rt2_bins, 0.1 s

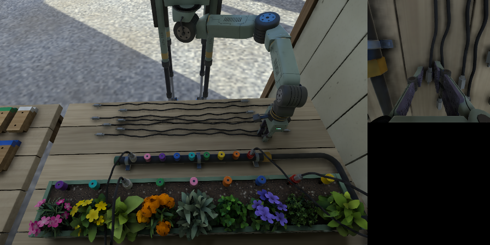R 732 315 18, 0 0 -100, -100 3 0, 24. Base. Camera 1123 -18 716, -56 -1 -83, 1 100 -2

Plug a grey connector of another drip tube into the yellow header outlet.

0 128 128 128 128 128 128 204 128 128 128
